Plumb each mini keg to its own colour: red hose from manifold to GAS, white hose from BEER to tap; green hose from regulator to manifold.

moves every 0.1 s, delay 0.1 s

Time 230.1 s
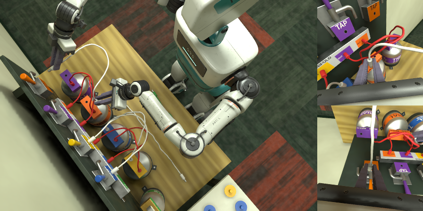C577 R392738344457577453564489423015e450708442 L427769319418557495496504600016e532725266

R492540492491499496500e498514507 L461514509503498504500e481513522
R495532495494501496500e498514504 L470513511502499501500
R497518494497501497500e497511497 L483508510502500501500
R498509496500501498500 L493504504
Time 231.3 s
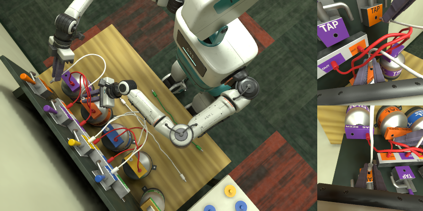C577 R389752340461575447563479425015e449714442 L414774323416554495494500600016e525730275

hold
hold
R494500494 L500505499
R490499490 L500510499
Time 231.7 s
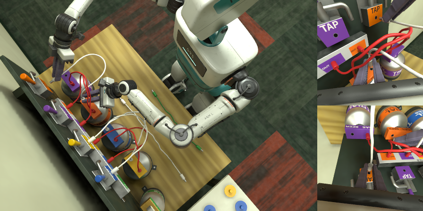C577 R388752339461575447563479425015e449714441 L414775323416554495494500600016e525731275

R491499490 L500511499
R493499494 L500509500
R493500495 L500510501500500499500
R491500494499500501500 L501514500500500498500
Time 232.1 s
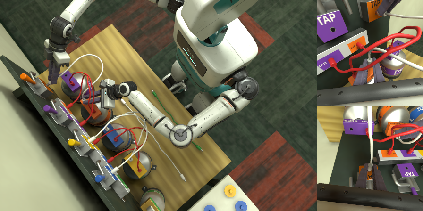C577 R385751336461575447563479425015e448714437 L414779323416554495494500600016e525733275

R486498490498501502500 L502521499
R482497487 L503529498500500496500
R482496488498502503500 L504529498500499495500
R482496488496502504500 L503532498500499493500e497504505
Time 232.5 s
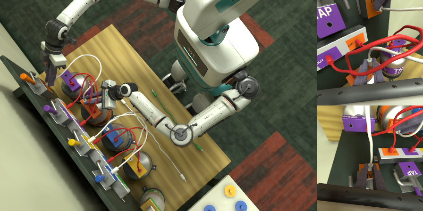C577 R382752334462576448562479425015e447714431 L414783323415552494494501600016e525737276

R481496487494502505500 L503532498500500491500
R481496487494502507500 L503532499500500489500
R481497486493502508500 L503532498501499488500
R482497487 L503531498501499488500
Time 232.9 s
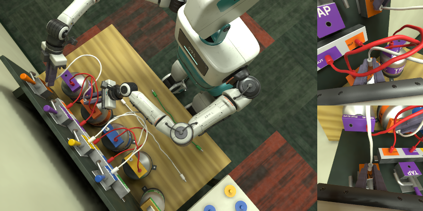C577 R382752334460574446563479425016e447715432 L414783323416554494494501600016e524735277

R488498491496502504500 L502522499501500492500
R494499496499501501500 L501512500502500496500
R498499498500500500500 L501504500502500499500
R501499499501499498500 L500497500501500502500
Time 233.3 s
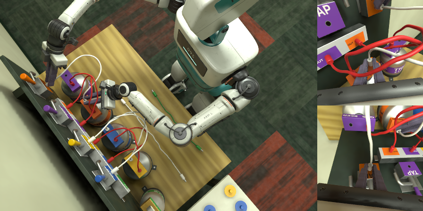C577 R382752334460574446563479425015e447715434 L414783323417555494493500600016e524735276

R502499499 L500495500
hold
hold
R501500499500500500510 L500495500500500502500
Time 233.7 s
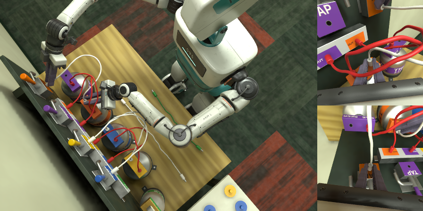C577 R382752334462575447563479425015e447714433 L414783323417555495493500600016e525735276

R501500499500500500507
R502502500
R504503501500500500492
R502502502500500500475
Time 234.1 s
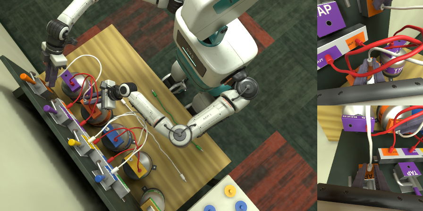C577 R383752334462575447562479425024e447714434 L414783323417555495493500600016e525735276

R501500502
hold
hold
hold
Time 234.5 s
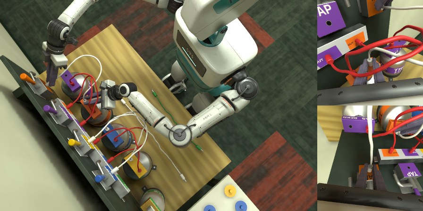C577 R383753335462575447563479425015e447715434 L414783323417555495493500600016e525735276

R498500498498501503500
R495500495496502505500
R490499492495502506500
R486498489495502506500
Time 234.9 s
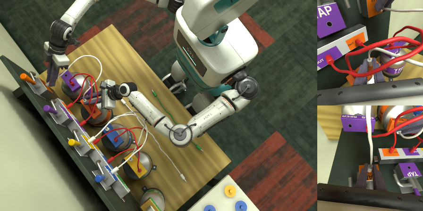C577 R383753334458572445562479425015e447716436 L414782323416554494493500600016e525735276

R483498488495502506500
R482498487
R482497487498499504500
R482497487501497503500 L500510498
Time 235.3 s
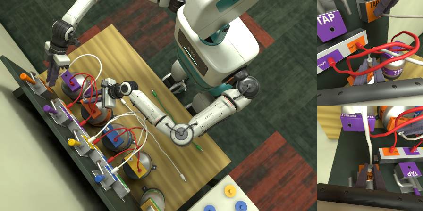C577 R383753334458572445563479425015e447716436 L414779323415552494493500600016e525734276

R482496487501499500500
R483496488499502498500 L499510499
hold
R483496487
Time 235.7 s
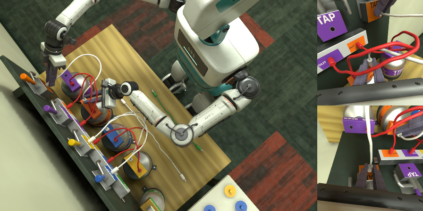C577 R382753334464578448563479425015e447714430 L414779323415552494493500600016e525734275

R483496486493504505500
R483497486491506506500
R483497486493503507500
R484497487496500507500
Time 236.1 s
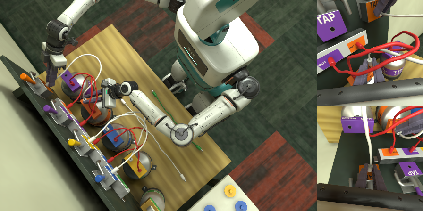C577 R382753334461575447561478424016e447715432 L414779323415552494493500600016e525734275

R489498492497499505500
R495499496498499503500
R499499498499500502500
R502499500500500501500 L500508499
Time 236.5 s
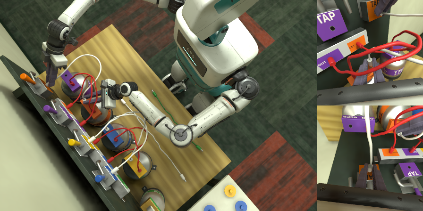C577 R382753334461575447562479424015e447715434 L414779323415553494493500600016e525734275

R503500500500499500500
R502499501 L499508500
hold
hold
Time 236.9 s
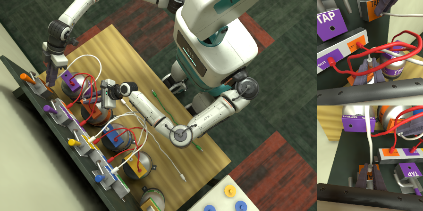C577 R382753334461575447562479425015e447715434 L414779323415553494493500600016e525734275

R503499501500500500517 L500513500500500497500
R503499500 L501519499500500495500
R503499501500499499500 L502528498500500495500e498507504
L504532498500500496500e499509503
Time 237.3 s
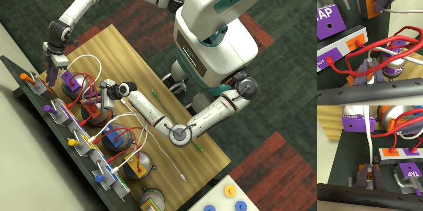C577 R383752335461575447562479425032e447715434 L413782323416554494494501600016e524735276

L504538498500499494500
L505539498500499492500
L504540498500499490500
L504540498501499487500
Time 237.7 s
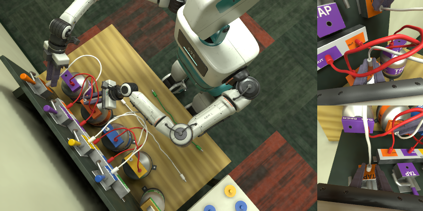C577 R384752335461575446563479425032e447715435 L413783323415552494493501600016e525736276

L504541498501500486500
L503539498501500486500
L502530498501499490500
L501520499501499495500
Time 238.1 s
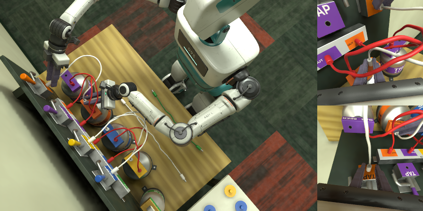C577 R384752335461575446563479425032e447715435 L413783323417556494494501600016e524734277

L501512500501499498500
L500505500501500500500
L500504500501500501500
L500503500
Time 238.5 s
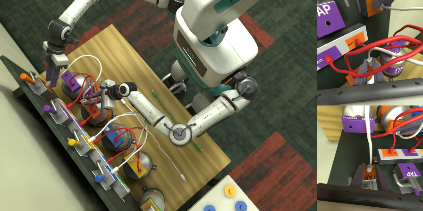C577 R383752335461575446563479425032e447715435 L414783323416555494493500600016e525735276

hold
hold
L500503500501500500516
hold
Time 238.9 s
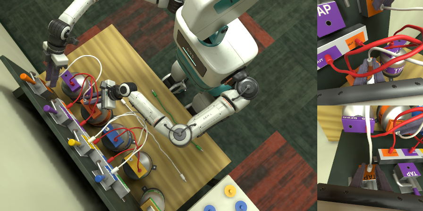C577 R383752335461575446563479425032e447715434 L414783323416555494493500600016e525735276

hold
hold
hold
hold
